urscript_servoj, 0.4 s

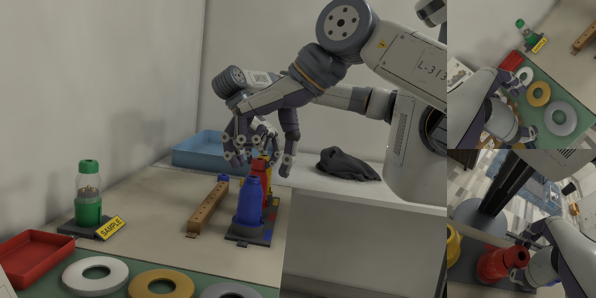R joints 95 19 -92 84 131 -97 -100, 450 -26 936, 1 1 -100, -97 24 0, 35, tips 16 22 124, 24 72 125, 6 72 125, -10 43 56, -22 41 51. L joints 113 95 -86 124 94 -78 16, 416 386 1033, 0 0 -100, -97 26 0, 59, tips 15 -10 124, 24 -84 126, 6 -84 126, -10 -40 66, -21 -39 60. Torso joints 600. Camera 374 938 1171, 17 -96 -21, -98 -20 9
servoj([1.6591, 0.3365, -1.6060, 1.4584, 2.2883, -1.6859, -1.7428]) # right
rq_move(162) # right
set_thumb([0.016, 0.022, 0.124]) # right
set_index([0.024, 0.072, 0.125]) # right
set_middle([0.006, 0.072, 0.125]) # right
set_ring([-0.010, 0.043, 0.056]) # right
set_little([-0.022, 0.041, 0.051]) # right
servoj([1.9771, 1.6575, -1.5082, 2.1649, 1.6390, -1.3537, 0.2751]) # left
rq_move(98) # left
set_thumb([0.015, -0.010, 0.124]) # left
set_index([0.024, -0.084, 0.126]) # left
set_middle([0.006, -0.084, 0.126]) # left
set_ring([-0.010, -0.040, 0.066]) # left
set_little([-0.021, -0.039, 0.060]) # left
set_torso([0.600])

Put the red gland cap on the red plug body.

servoj([1.6905, 0.5252, -1.6458, 1.6593, 2.2743, -1.2893, -1.2508]) # right
rq_move(201) # right
set_thumb([0.016, 0.040, 0.120]) # right
set_index([0.023, 0.063, 0.123]) # right
set_middle([0.006, 0.064, 0.123]) # right
set_little([-0.021, 0.040, 0.052]) # right
servoj([1.9762, 1.6580, -1.5090, 2.1644, 1.6387, -1.3525, 0.2743]) # left
